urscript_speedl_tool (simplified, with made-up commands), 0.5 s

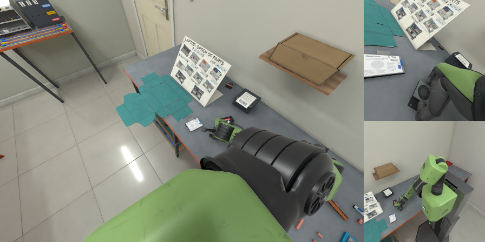R 193 658 325, -1 100 -2, 33 3 95, 32, tips 16 15 109, 16 79 109, 6 44 74, -10 40 66. Base. Camera 666, 0 86 52, 100 0 0

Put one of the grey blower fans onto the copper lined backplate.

speedl(in_tool([0.000, 0.000, 0.015, 0.00, 0.00, 0.00]), a=5)
rq_move(169)
set_thumb([0.000, 0.000, 0.000])
set_index([0.000, 0.000, 0.000])
set_middle([0.000, 0.000, 0.000])
set_ring([0.000, 0.000, 0.000])
set_base([0.000, 0.000, 0.000])
